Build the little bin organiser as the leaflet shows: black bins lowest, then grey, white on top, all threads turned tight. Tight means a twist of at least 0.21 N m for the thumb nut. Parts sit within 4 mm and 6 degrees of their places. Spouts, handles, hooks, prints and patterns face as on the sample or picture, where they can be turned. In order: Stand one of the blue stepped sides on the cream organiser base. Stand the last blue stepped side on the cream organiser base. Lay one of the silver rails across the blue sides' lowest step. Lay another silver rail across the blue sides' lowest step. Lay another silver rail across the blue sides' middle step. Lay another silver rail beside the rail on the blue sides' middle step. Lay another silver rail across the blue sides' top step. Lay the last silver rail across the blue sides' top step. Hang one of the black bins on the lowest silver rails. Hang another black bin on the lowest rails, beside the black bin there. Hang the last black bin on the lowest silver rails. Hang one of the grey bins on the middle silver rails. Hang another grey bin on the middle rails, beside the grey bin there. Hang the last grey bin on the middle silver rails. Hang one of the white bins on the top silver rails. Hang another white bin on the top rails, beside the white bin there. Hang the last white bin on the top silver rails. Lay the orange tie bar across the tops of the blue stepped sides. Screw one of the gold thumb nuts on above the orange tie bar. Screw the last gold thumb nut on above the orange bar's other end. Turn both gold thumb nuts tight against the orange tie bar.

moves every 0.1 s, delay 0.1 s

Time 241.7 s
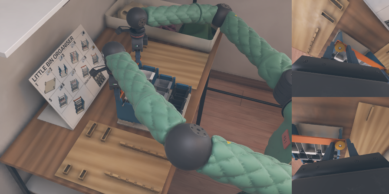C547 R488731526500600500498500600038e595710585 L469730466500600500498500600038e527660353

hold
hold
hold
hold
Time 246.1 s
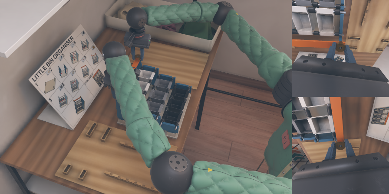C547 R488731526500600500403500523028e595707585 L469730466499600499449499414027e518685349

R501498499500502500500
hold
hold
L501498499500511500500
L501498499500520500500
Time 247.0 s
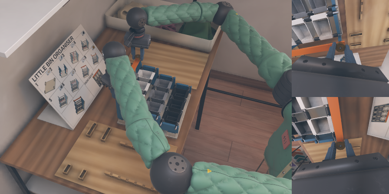C547 R488731526500600500403500524028e595707585 L469730466499600499433499426027e518686349

L502498499500511500500e500503508
L502498499500519500500
L501498499500516500500
hold
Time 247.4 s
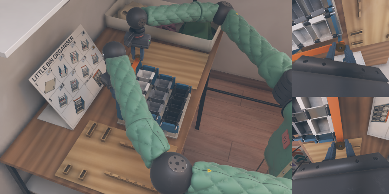C547 R488731526500600500403500524028e595707585 L469730466499600500421499438027e518685349

hold
hold
L501498499500500500511
hold
hold
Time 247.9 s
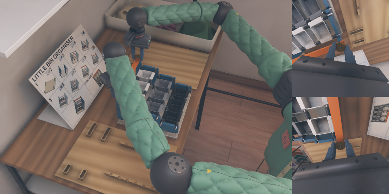C547 R488731526500600500403500524028e595707585 L468730466499600500420499440035e518686349

hold
L502499498500494500500
L502499498500484500500
L501498499501472500500
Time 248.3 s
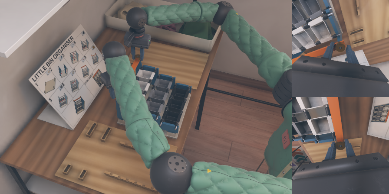C547 R488731526500600500403500524028e595707585 L469730466500600499423499436038e518685349

L501498499501462500500
L501498499500456500500
L501498499500453500500
L501498499500453500500
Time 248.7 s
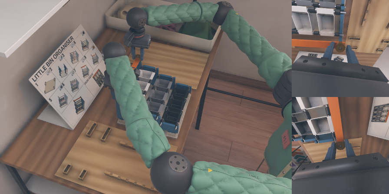C547 R488731526500600500403500524028e595707585 L469730466500600500469500405038e519683349

L502498498500453500500e502495509
L502498499500457500500
L501498499500466500500
L501498499500478500500
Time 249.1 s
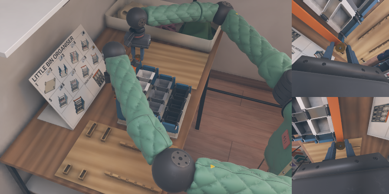C547 R488731526500600500403500524028e595707585 L469730466500600499532499405038e520680349

L501498499500490500500
hold
hold
L502499499500500500484
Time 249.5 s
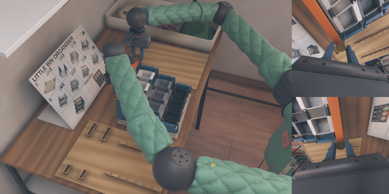C547 R488731526500600500403500524028e595707585 L468730466500600499545499411038e520679350

hold
hold
hold
L501498499500506500500
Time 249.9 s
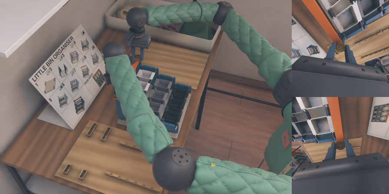C547 R488731526500600500403500524028e595707585 L469730466500600499545499411029e520679350

L501498499500516500493
L501498499500518501504
L501498499500511501500
hold
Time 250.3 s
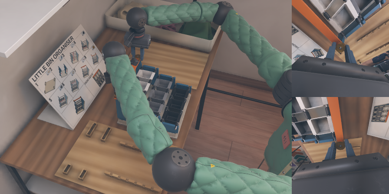C547 R488731526500600500403500524028e595707585 L469730466500600499527499404029e520680349

hold
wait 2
L501498499500510500500
L501498499500519500500
L501498499500516500500
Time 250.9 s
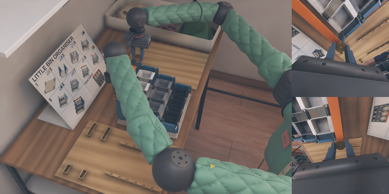C547 R488731526500600500403500524028e595707585 L469730466500600499518499402029e519681349

hold
hold
hold
L501498499500511500500
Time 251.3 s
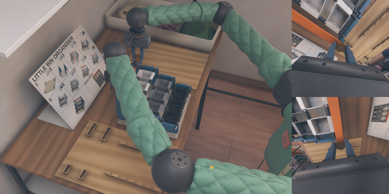C547 R488731526500600500403500524028e595707585 L469730466500600499509499400029e519681349

L501498499500520500500
L501498499500516500500
hold
hold
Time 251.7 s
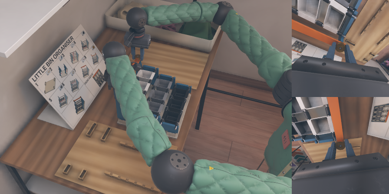C547 R488731526500600500403500524028e595707585 L469730466500600499490499401029e519683349

L501498499500511500500
L501498499500520500500
L501498499500516500500
L501498499500507500500
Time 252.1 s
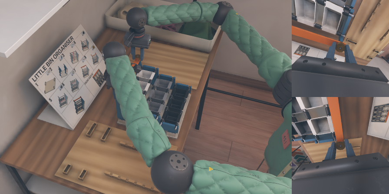C547 R488731526500600500403500524028e595707585 L469730466500600500473500404029e519684349

hold
hold
R502498499501501500514 L502498499500501500513
hold
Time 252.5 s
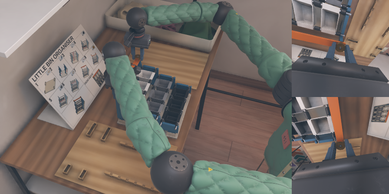C547 R488731526500600500403500524028e595707585 L469730466500600500471499404029e519684349

hold
hold
R501497499 L501497499
R501488499 L500488499
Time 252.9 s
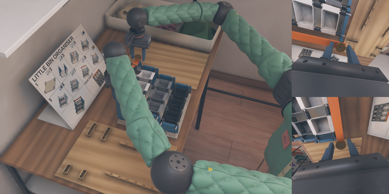C547 R488731526500600501403500525042e595707585 L469730466500600499470499405042e519684349

R501478499500499500538 L501478497500499500538
R506472504500495500500 L502473491500495500500e504488503
R511472511500490500500 L502473483500490500500
R516476519500485500500e511496504 L501475475500485500500
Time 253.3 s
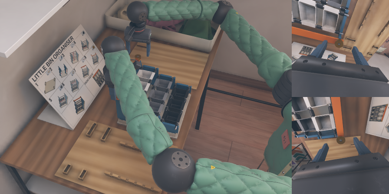C547 R490722528500600500402500518080e596705585 L469721463500600499477499403080e520678347

R519479523500482500500 L500479469500481500500
R520482524500481500500 L500482467500480500500
R519482523500480500500 L501483468500480500500
R517484521500482500500 L501484472500483500500
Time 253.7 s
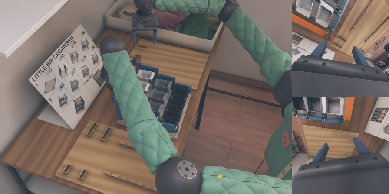C547 R498714538500600500400500490080e604704588 L469713450500600499505499400080e522673335

R515486517500486500500 L501486477500486500500
R511490513500490500500 L501489482500489500500
R508492508500493500500 L501493488500493500500
L501496493
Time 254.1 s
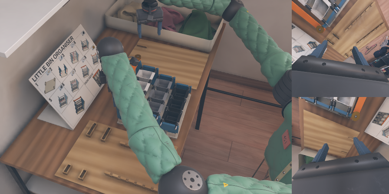C547 R502710544500600500403500474080e609705590 L469709443500600499521499402080e523670329

R502497500501499500500 L501498497500499500500
L501499499
hold
hold
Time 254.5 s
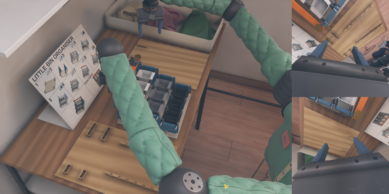C547 R502710545500600501404500473080e609705590 L469709442500600499522499403080e523670328

hold
hold
hold
hold
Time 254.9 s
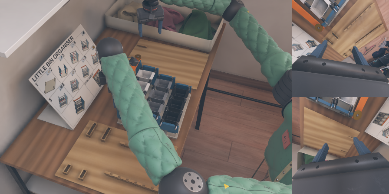C547 R503710545500600501404500473080e609705590 L469709442500600499522499403080e523670328

hold
hold
hold
hold
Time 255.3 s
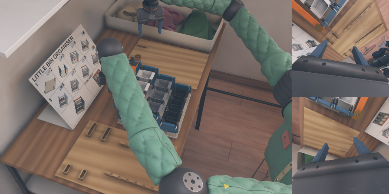C547 R503710545500600501404500473080e609705590 L469709442500600499522499403080e523670328

done
